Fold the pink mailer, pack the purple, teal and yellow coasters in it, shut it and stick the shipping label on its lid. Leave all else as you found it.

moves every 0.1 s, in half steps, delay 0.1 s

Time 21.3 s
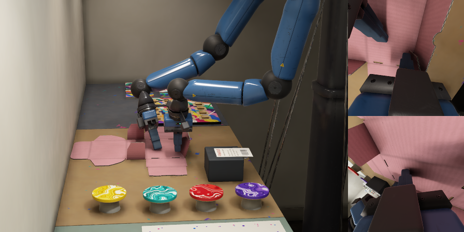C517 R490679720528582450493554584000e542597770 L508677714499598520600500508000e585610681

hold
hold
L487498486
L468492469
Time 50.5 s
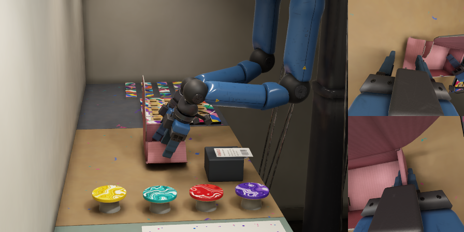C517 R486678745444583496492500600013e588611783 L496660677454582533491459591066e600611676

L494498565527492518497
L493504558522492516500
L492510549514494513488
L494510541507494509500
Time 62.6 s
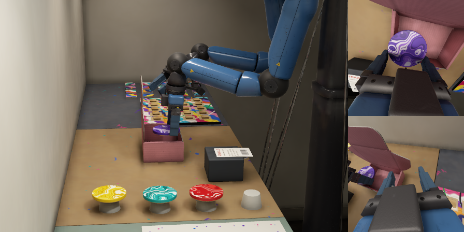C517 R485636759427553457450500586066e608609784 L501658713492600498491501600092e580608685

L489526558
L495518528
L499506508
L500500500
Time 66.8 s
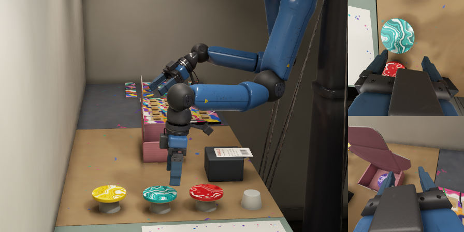C517 R485636759427553457450500586066e608609784 L503663609491600500491499600094e573605657

L498514473
hold
L501498498
hold
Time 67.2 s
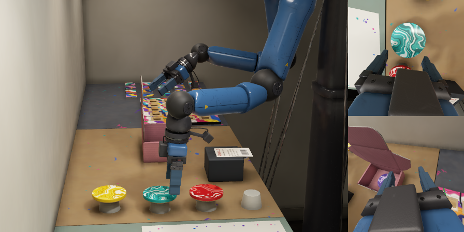C517 R485636759427553457450500586066e608609784 L503664607491600499491500600094e572604655

L500502500
L498518499
L496532498500502500500
L492532499
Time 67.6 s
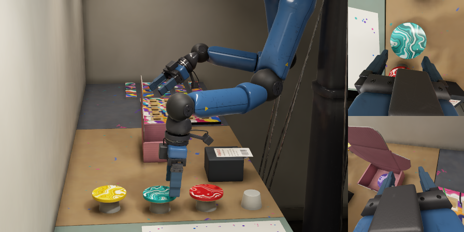C517 R485636759427553457450500586066e608609784 L502668607491600499492500600094e572604655

L489524500
L488512502
L487502501499500502489
L489498500
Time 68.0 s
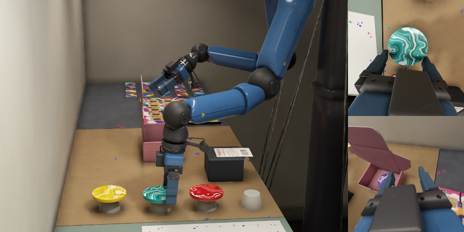C517 R485636759427553457450500586066e608609784 L499671607491600499492500600094e569603654

L494498500500500500500
hold
hold
L500500500
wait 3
L503472503
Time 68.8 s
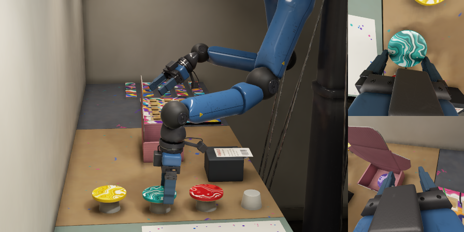C517 R485636759427553457450500586066e608609784 L499671607491600499492500600093e569602654

L506444516
L507442555
L510456595
L511472618
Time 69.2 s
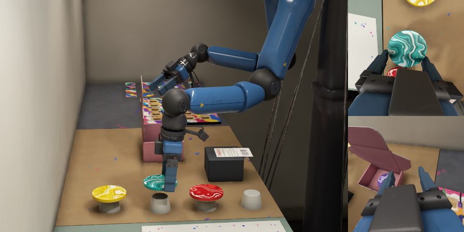C517 R485636759427553457450500586066e608609783 L500661615491600499492500600093e574606660

L510486626
L509494628
L507496627
L507496627
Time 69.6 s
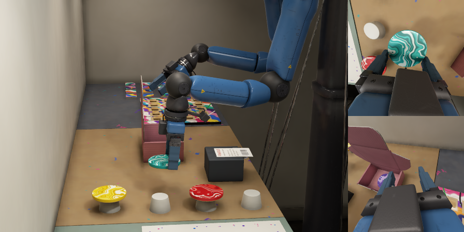C517 R485636759427553457450500586066e608609784 L502658643491600498492501600093e583609671

L507496627
L507496627
L505496628
L498498627
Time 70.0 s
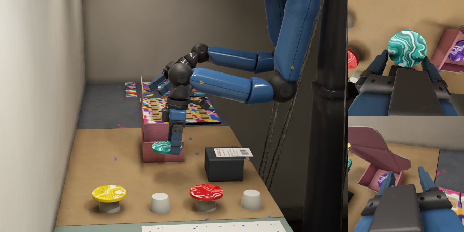C517 R485636759427553457450500586066e608609783 L504657670491600498492501600093e588610676

L492500627
L486500626
L484502626
L484506619
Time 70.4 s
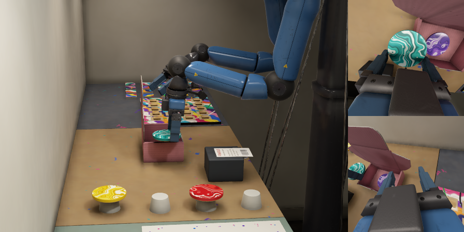C517 R485636759427553457450500586066e608609784 L502657698491600499492501600093e583609681

L485512607
L487520581
L490526554
L493518527
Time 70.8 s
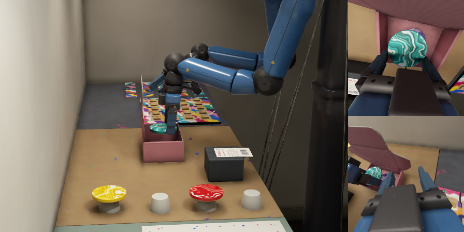C517 R485636759427553457450500586066e608609784 L499660718491600499492500600093e577607687

L497506507499500502500
hold
hold
L502518501
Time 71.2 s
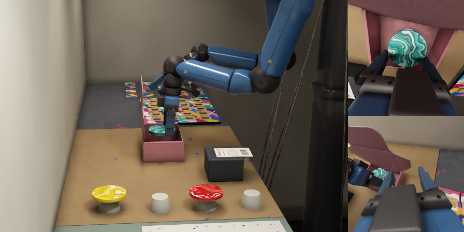C517 R485636759427553457450500586066e608609784 L498662720491600499492501600093e576607688

L500538500
L499558502
L497566501502500501500
L500548500
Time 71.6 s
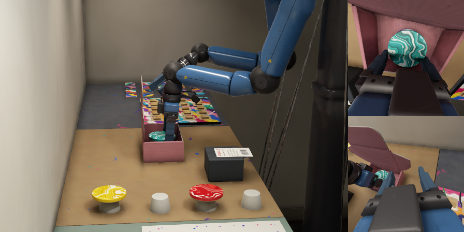C517 R485636759427553457450500586066e608609784 L498672721491600499492501600093e576607688

L500522500500500500510
L500508500500500500500
hold
hold
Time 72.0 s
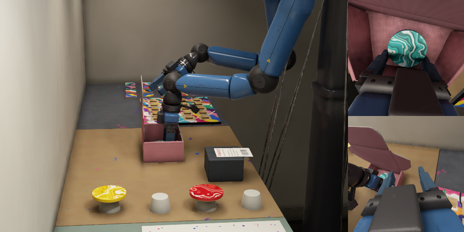C517 R485636759427553457450500586066e608609784 L498677720491600499492500600093e575607688

hold
hold
hold
L504498500
L509488499
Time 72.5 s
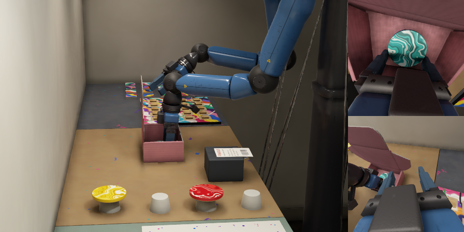C517 R485636759427553457450500586066e608609784 L498677720491600499492500600094e576607688

L512440497
L515398485
L517408444
L515440402
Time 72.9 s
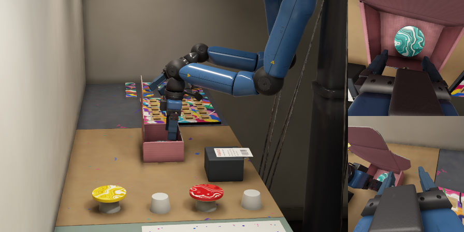C517 R485636759427553457450500586066e608609783 L501661715490600499492500600094e580608685

L513470377500500500500
L508490367499500502500
L501498364498500506500
L492500364498500510500
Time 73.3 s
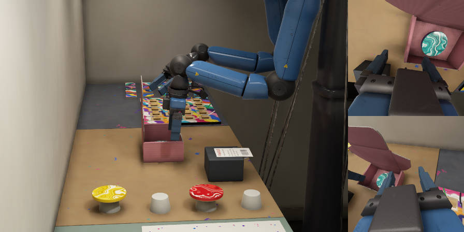C517 R485636759427553457450500586066e608609783 L502656683487599500492499600094e588610678

L475500368498500510500
L459502370498500510500
L448504372497500512500
L443506374497500512500
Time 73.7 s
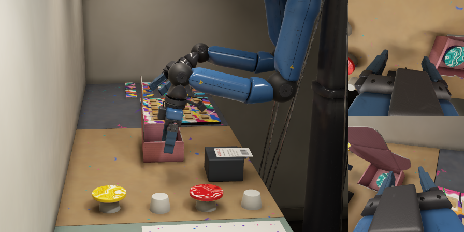C517 R486636759427553457450500586066e608609784 L495657659480598499492499600094e585610674

L437508376497498512500
L434510379497498512500
L433510381497500512500
L435510381499500513500
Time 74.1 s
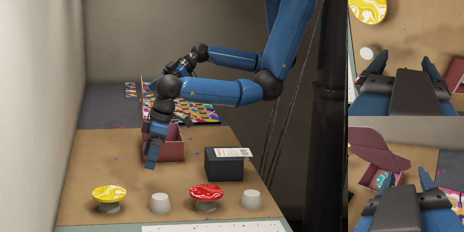C517 R485636759427553457450500586066e608609784 L481659632472596498492500600094e571605664

L437512387498500510500
L443514398498500510500
L458518424
L473522450
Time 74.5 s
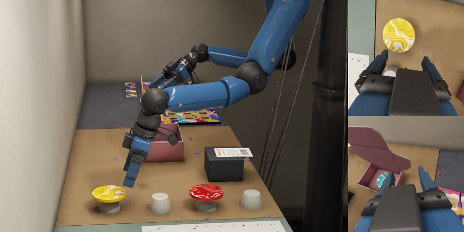C517 R485636759427553457450500586066e608609784 L469663611466594498492499600094e558597652

L487514475
hold
hold
hold
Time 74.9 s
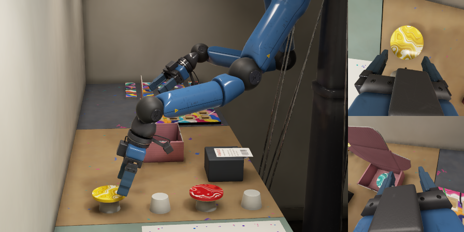C517 R485636759427553457450500586066e608609784 L468665608466594497492500600094e555594650

hold
L495518496
L492536494
L490534498
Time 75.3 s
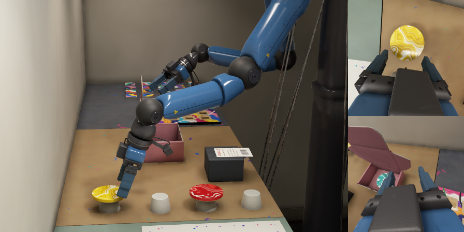C517 R485636759427553457450500586066e608609784 L467668607466594497492500600094e553592648

L489524500
L487510499
L487502499500500500489
L491498501
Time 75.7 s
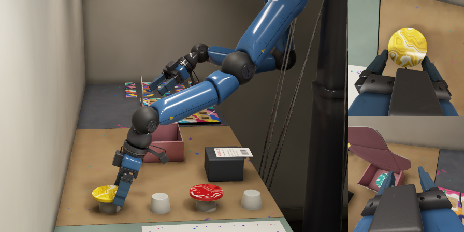C517 R485636759427553457450500586066e608609784 L464672607466594497492500600094e549588646

L494498500
hold
hold
hold
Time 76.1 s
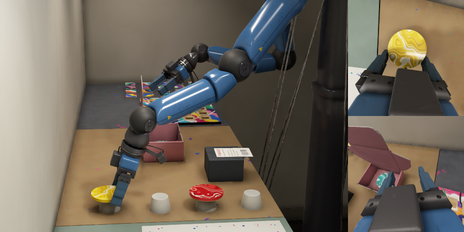C517 R485636759427553457450500586066e608609784 L463672607466594497492500600092e548587646

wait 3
L505468504
L513442514
L530444541
L547458570
